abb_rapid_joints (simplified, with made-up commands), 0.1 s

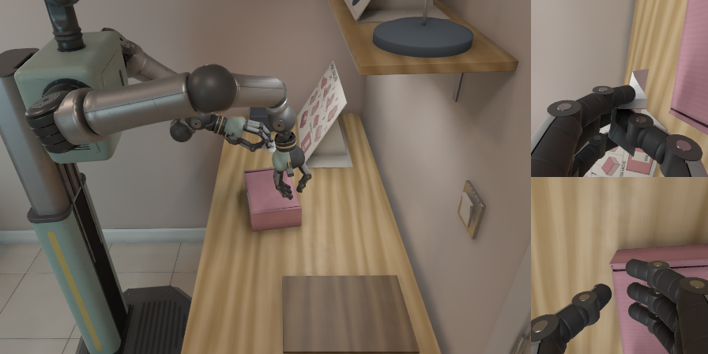R joints 106 14 -121 87 -62 9 -18, 601 -79 147, 14 -1 -99, -99 -3 -14, 14, tips 0 -17 145, 23 15 147, 0 15 146, -23 15 146. L joints 39 40 -91 132 82 -60 8, 540 115 202, 92 -11 -38, -38 -1 -92, 0, tips 0 5 144, 23 4 143, 0 -8 147, -23 0 144. Torso joints 772. Base. Camera 471 -1100 903, 4 82 -57, 100 -7 -4
T_ROB_R: MoveAbsJ [105.6,14.0,-120.8,87.0,-62.1,8.6,-18.4], v10, fine, tool0;
T_ROB_R: g_MoveTo 13.6;
T_ROB_R: Set_thumb [0.0,-16.6,144.6];
T_ROB_R: Set_index [23.0,14.8,146.8];
T_ROB_R: Set_middle [0.0,14.7,146.3];
T_ROB_R: Set_ring [-23.0,14.6,146.2];
T_ROB_L: MoveAbsJ [38.8,39.7,-91.0,131.6,81.6,-60.3,7.6], v10, fine, tool0;
T_ROB_L: g_MoveTo 0.0;
T_ROB_L: Set_thumb [0.0,4.9,144.0];
T_ROB_L: Set_index [23.0,4.0,143.2];
T_ROB_L: Set_middle [0.0,-7.9,147.4];
T_ROB_L: Set_ring [-23.0,0.0,143.5];
Set_torso [772.2];
Set_base [0.0,0.0,0.0];

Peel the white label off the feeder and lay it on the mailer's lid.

T_ROB_R: MoveAbsJ [105.6,14.0,-120.8,87.0,-62.0,8.5,-18.4], v20, fine, tool0;
T_ROB_R: g_MoveTo 14.2;
T_ROB_R: Set_thumb [0.0,-16.8,144.4];
T_ROB_R: Set_index [23.0,14.8,146.7];
T_ROB_R: Set_middle [0.0,15.1,146.5];
T_ROB_R: Set_ring [-23.0,15.0,146.4];
T_ROB_L: MoveAbsJ [24.8,25.0,-75.8,127.5,84.6,-55.3,-12.3], v800, fine, tool0;
T_ROB_L: Set_thumb [0.0,-1.4,140.7];
T_ROB_L: Set_index [23.0,4.0,143.1];
T_ROB_L: Set_middle [0.0,7.0,140.4];
T_ROB_L: Set_ring [-23.0,0.1,143.4];
Set_torso [773.4];
